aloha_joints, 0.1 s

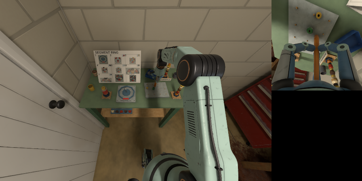R joints -12 47 68 -1 58 12, 606 136 108, 0 1 -100, 100 2 0, 9, tips 0 -13 132, 11 6 132, -11 6 132. Torso joints 292. Base. Camera 43 223 713, 57 10 -82, 18 -98 0
[-0.214, 0.828, 1.178, -0.022, 1.018, 0.204, 0.06, 0.000, -0.013, 0.132, 0.011, 0.006, 0.132, -0.011, 0.006, 0.132, 0.292, 0.000, 0.000, 0.000]

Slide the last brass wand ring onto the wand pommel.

[-0.214, 0.838, 1.182, -0.022, 1.003, 0.204, 0.00, 0.000, -0.005, 0.127, -0.001, 0.000, 0.123, 0.001, -0.001, 0.123, 0.292, 0.000, 0.000, 0.000]
